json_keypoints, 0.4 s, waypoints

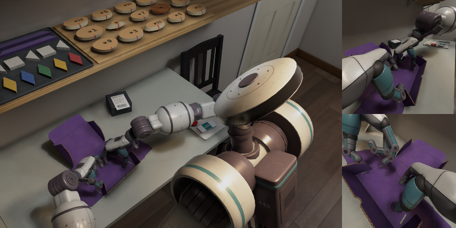R 625 83 822, -11 17 -98, 85 52 0, 46, tips 21 11 153, 22 101 154, 9 54 90. L 579 191 883, -19 -47 -86, -76 63 -18, 35, tips 23 -20 139, 23 -96 142, 9 -54 93. Base. Camera -151 662 2087, 45 -56 -69, -74 -67 7
{"right": {"points": [637.6, 63.1, 940.1, 596.8, 66.0, 822.6, 653.0, 100.4, 822.3], "thumb": [21.3, 11.3, 152.7], "index": [21.9, 100.8, 154.2], "middle": [8.7, 54.3, 90.3]}, "left": {"points": [602.0, 248.3, 985.8, 558.4, 208.6, 877.8, 599.6, 174.3, 887.5], "thumb": [23.0, -20.2, 139.2], "index": [23.1, -96.0, 141.6], "middle": [8.6, -54.2, 93.0]}, "base": [0.0, 0.0, 0.000]}

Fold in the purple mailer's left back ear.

{"right": {"points": [635.3, 62.1, 926.6, 594.2, 65.3, 808.8, 653.0, 100.9, 809.3], "thumb": [21.3, 10.2, 152.9], "index": [21.2, 105.3, 154.3], "middle": [8.8, 54.4, 90.5]}, "left": {"points": [654.6, 307.6, 985.5, 603.6, 273.4, 878.8, 654.7, 255.1, 874.2], "thumb": [23.4, -20.3, 139.7], "index": [23.1, -96.2, 141.7], "middle": [8.6, -54.4, 93.4]}, "base": [-0.1, 0.0, 0.000]}
